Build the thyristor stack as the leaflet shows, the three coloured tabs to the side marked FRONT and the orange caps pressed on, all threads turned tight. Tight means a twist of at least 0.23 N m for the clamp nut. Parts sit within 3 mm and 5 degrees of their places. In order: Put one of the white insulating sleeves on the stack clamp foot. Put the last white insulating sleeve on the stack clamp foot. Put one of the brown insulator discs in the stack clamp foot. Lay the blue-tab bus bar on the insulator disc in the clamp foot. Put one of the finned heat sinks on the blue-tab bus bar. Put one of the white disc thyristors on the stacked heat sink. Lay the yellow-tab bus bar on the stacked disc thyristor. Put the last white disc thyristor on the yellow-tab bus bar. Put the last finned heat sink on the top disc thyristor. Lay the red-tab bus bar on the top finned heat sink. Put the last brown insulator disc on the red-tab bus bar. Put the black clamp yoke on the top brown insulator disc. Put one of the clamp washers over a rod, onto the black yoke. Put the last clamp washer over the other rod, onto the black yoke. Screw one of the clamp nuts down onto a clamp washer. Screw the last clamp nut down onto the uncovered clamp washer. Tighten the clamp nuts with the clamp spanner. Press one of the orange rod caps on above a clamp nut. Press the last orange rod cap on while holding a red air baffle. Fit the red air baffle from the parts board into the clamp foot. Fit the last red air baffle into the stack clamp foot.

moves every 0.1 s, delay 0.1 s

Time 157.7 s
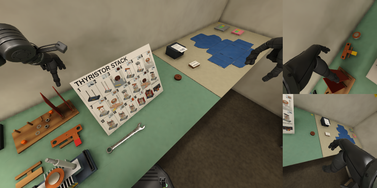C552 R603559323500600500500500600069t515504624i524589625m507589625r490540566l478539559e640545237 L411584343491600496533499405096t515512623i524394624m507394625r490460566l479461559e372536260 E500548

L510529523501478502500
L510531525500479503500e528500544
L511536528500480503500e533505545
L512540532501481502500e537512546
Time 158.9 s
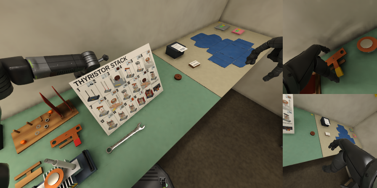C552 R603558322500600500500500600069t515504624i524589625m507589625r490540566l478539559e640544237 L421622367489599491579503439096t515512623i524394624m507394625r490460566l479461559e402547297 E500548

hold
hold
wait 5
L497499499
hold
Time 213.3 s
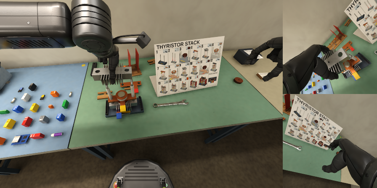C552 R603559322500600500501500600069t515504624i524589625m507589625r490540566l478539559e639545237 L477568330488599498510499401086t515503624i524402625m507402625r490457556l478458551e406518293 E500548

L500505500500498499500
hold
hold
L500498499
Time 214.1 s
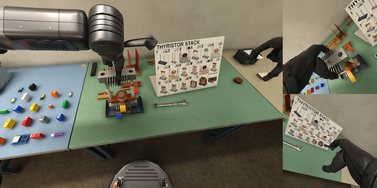C552 R603559322500600500501500600069t515504624i524589625m507589625r490540566l478539559e639545237 L480571331489599497515499401086t515503624i524402625m507402625r490457556l478458551e410519296 E500548

hold
hold
L498497498
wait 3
L500505498501500500500
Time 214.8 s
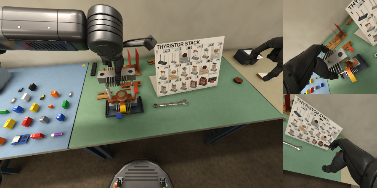C552 R603559322500600500501500600069t515504624i524589625m507589625r490540566l478539559e639545237 L479571331489599497515499401086t515503624i524402625m507402625r490457556l478458551e409519295 E500548

L500514498
L499522498
L499522499e500509504
L499517498e501506503
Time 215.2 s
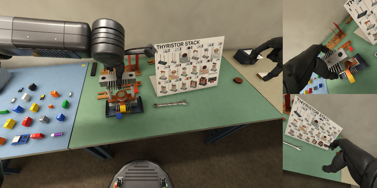C552 R603559322500600500500500600069t515504624i524589625m507589625r490540566l478539559e639545237 L480577331489599498515500401086t515503624i524402625m507402625r490457556l478458551e410522297 E500548

L499511499e502503502
L499505499
L499501499
hold
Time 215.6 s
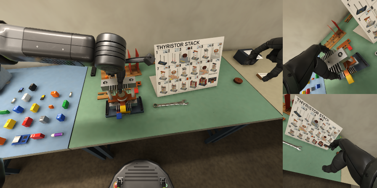C552 R603559323500600500501500600069t515504624i524589625m507589625r490540566l478539559e639545237 L479583331489599498515500401086t515503624i524402625m507402625r490457556l478458551e410524298 E500548

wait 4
L500500499
L500504499t500469499i499518501
L500507499
L499506499
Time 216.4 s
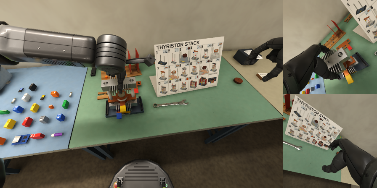C552 R603559323500600500501500600069t515504624i524589625m507589625r490540566l478539559e639545237 L480584331489599498515500401086t515503624i524403625m507402625r490457556l478458551e410525298 E500548

L499505499
L499504499
L499503499
hold
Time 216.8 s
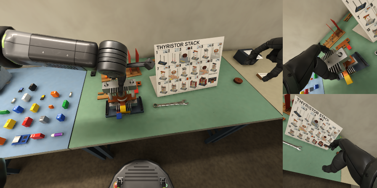C552 R603559323500600500501500600069t515504624i524589625m507589625r490540566l478539559e639545237 L480587331489599498515500401085t515503624i524403625m507403625r490457556l478458551e410526299 E500548

hold
hold
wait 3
L499506499
L499514499
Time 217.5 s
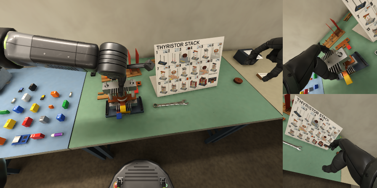C552 R603559323500600500501500600069t515504624i524589625m507589625r490540566l478539559e639545237 L480588331489599498515500401085t515503624i524403625m507402625r490457556l478458551e410527299 E500548

L499519499500500501500
L499516499
L499512499
L499508499
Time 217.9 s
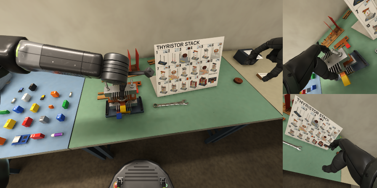C552 R603559323500600500501500600069t515504624i524589625m507589625r490540566l478539559e639545237 L480596331488599498515500401085t515503624i524403625m507403625r490457556l478458551e411531300 E500548

L500504499t502468500i498518502
hold
hold
L499497499
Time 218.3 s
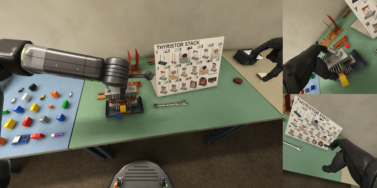C552 R603559323500600500501500600069t515504624i524589625m507589625r490540566l478539559e639545237 L480597331488599498515500401086t515503624i524403625m507403625r490457556l478458551e411532301 E500548

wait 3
L499499499t500484501i499509501m500508500
Lt500500499i500501500m500501500
Lt500501500i500499500m500499500
Lt500501500i500498500m500498500
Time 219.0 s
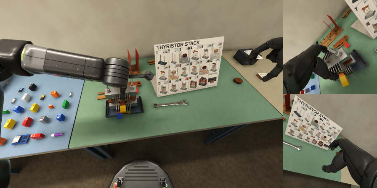C552 R603559323500600500501500600069t515504624i524589625m507589625r490540566l478539559e639545237 L480597331488599498515500401087t516504624i524402625m506402625r490457556l478458551e411532301 E500548

L499498499t500501501i500498500m500498500
Lt500501501m500497500
Lt500507499i500497500m500493500r500502504l500502503
Lm500494500r500501504l500501503
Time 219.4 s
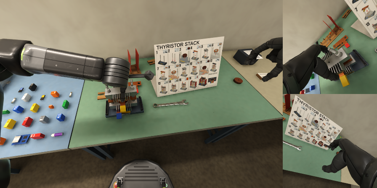C552 R603559323500600500501500600069t515504624i524589625m507589625r490540566l478539559e639545237 L480597331488599498515500401092t516507624i524399625m507400625r490457556l478458551e411532301 E500548

Li499497500r500502507l501502506
Lt500501500i500497500l501501503
Lr500500504
Lr500500502l500500502
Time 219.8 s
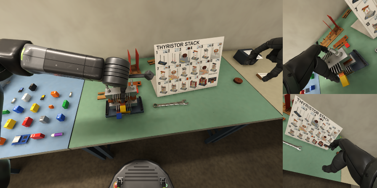C552 R603559323500600500501500600069t515504624i524589625m507589625r490540566l478539559e639545237 L480597331488599498515500401096t516513623i524395625m507394625r490459562l478460556e411532301 E500548

L499495499r500500502
L499488499r500500502e500490498
L499478499l500500502
L499469499r500501501
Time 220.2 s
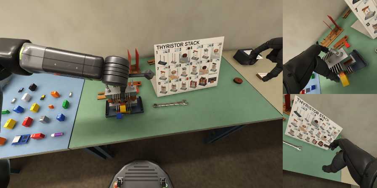C552 R603559323500600500501500600069t515504624i524589625m507589625r490540566l478539559e639545237 L480594331488599498515500401096t516512623i524396625m507394625r490459565l478460558e411529300 E500548

L499463499l501500501
L499461499l501501501
L499464500
L499470500e500484494
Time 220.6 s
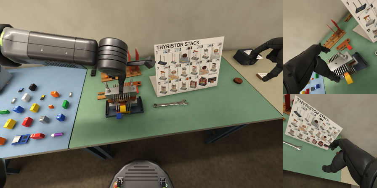C552 R603559323500600500501500600069t515504624i524589625m507589625r490540566l478539559e639545237 L480583331488599498515500401096t516512623i524396625m507394625r490460566l479460559e410525298 E500548

L499479500e501486495
L499485499e501489496
L499491499e501497499
L499495499e500500500
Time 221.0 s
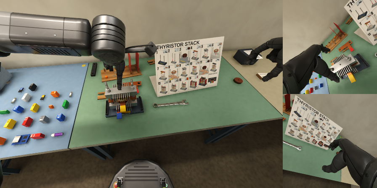C552 R603559323500600500501500600069t515504624i524589625m507589625r490540566l478539559e639545237 L480574331488599498515500401096t516512623i524396625m507394625r490460566l479461560e410519296 E500548

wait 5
L499500500
hold
hold
hold
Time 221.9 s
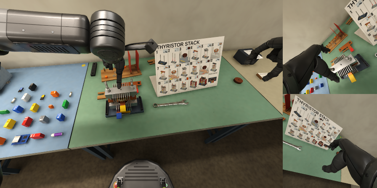C552 R603559323500600500500500600069t515504624i524589625m507589625r490540566l478539559e639545237 L480573331488599498515500401096t516512623i524396625m507394625r490460566l479461560e410519296 E500548

hold
Li498498500m499506500
Li496498499m498526495
Li493499499m499556472
Li493500500m500554455
Li495500500m503533459
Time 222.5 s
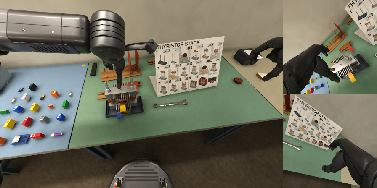C552 R603559323500600500501500600069t515504624i524589625m507589625r490540566l478539559e639545237 L480573331488599498515500401082t516512623i519394624m502437611r490460566l479461560e410519296 E500548

Lm502510477
hold
Lm500501494
B501500500
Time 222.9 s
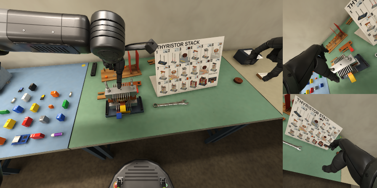C552 R603559323500600500501500600069t515504624i524589625m507589625r490540566l478539559e639545237 L480573331488599498515500401072t516512623i515394624m506456579r490460566l479461560e410519296 E500548

B508502499
B522505498
B537507497
B548509497
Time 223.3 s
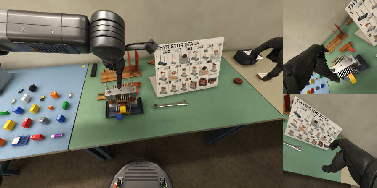C552 R603558323500600501501499600069t515504624i524589625m507589625r490540566l478539559e639545240 L480572331488599499515501401072t516512623i515394624m506456574r490460566l479461560e410519298 E500548

B553511496
L499500502500500500500 B551511496
B543509496
B531506498
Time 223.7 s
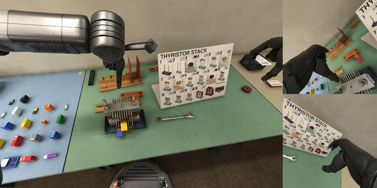C553 R603559322500600500500500600069t515504624i524589625m507589625r490540566l478539559e639544237 L480573330488599498515500401072t516512623i515394624m506457574r490460566l479461560e410519296 E500548

B516503499
hold
hold
L500499498
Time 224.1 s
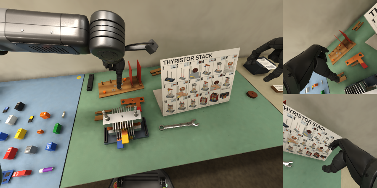C552 R603559321500600500500500600069t515504624i524589625m507589625r490540566l478539559e640545235 L480573330488599498515500401072t516512623i515394624m506457574r490460566l479461560e410519294 E500548

hold
L498502504
hold
hold
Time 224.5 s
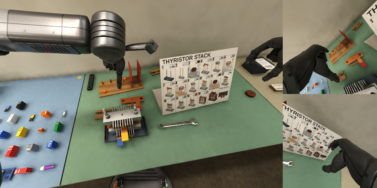C552 R603559323500600500500500600069t515504624i524589625m507589625r490540566l478539559e639545238 L480573331488599499515500401072t516512623i515394624m506457574r490460566l479461560e410519296 E500548

hold
L500501499501507500500t500499500i500506502
L501504501502514500500t500494502i500511502
L502506503503519501500t500489501i500516500
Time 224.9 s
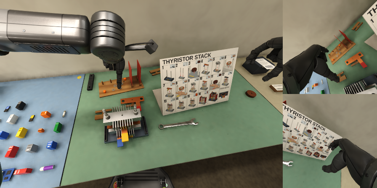C552 R603559323500600500500500600069t515504624i524589625m507589625r490540566l478539559e639545237 L480573331488599499513501401071t516512623i515395624m506457574r490460566l479461560e410520296 E500548

L502507503503521501500t500486500i500512497
L503507503503522500500t500488498i500510491
L503507502503522500500t499491493i500510484
L502506503503521500500t500490487i501510485
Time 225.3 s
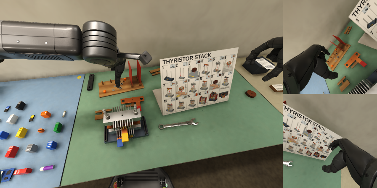C552 R603559323500600500500500600069t515504624i524589625m507589625r490540566l478539559e639545237 L481576332488599506486504401048t516497624i515413622m506457574r490460566l479461560e404524294 E500548

L502506503503521500500t500489484i500503492e487509493
L502507503503521500500t500495491i500502497e486508492
L502506503503522500500t500498497i500499500
L502507502502522501500t500497500i501504498m500500499l500500499
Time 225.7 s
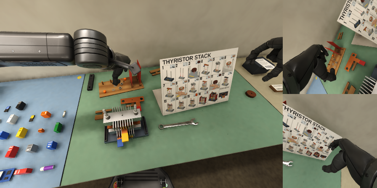C552 R603559323500600500501500600069t515504624i524589625m507589625r490540566l478539559e640545237 L483579334490599514456508410032t516485609i516422608m506457574r490460566l479461560e398528291 E500548

L502506503503521501500t500498498i500501500m500500501
L502507503503521500500t500496498i500503499m501500500
L502507503503521500500t500500498i499499500m500500501
L502507503503522500500i500499500l500500501
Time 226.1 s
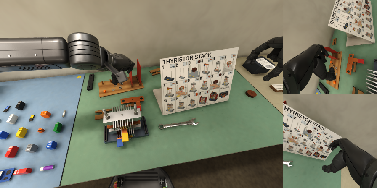C552 R603558322500600500500500600069t515504624i524589625m507589625r490540566l478539559e639545237 L484581336494598519433510427028t516483608i516424607m506457574r490460566l478461559e393532289 E500548

L502506503503521500500
L501506504503521500500e493505495
L501506503503521500500l501500500e497503497
L501506504503521501500
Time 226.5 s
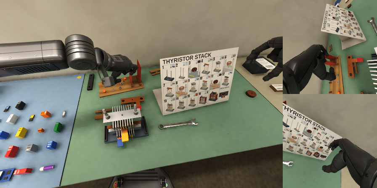C552 R603559322500600500501500600069t515504624i524589625m507589625r490540566l478539559e640545237 L486584337498597524417512446029t516483607i516423607m506457574r490460566l478461560e391535288 E500548

L502507503503521501500
L502507504503522500500
L502507503503522500500
L501507504503522501500
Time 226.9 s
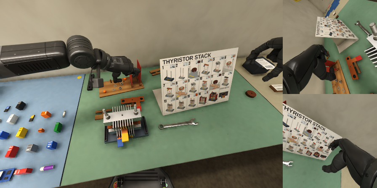C552 R603559323500600500501500600069t515504624i524589625m507589625r490540566l478539559e640545237 L487587339505596527405512472029t516484607i516423607m506457574r490460566l479461560e391537288 E500548

L502507503503522501500
L502506504503522501500
L502506504503521500500
L502507504503521500500
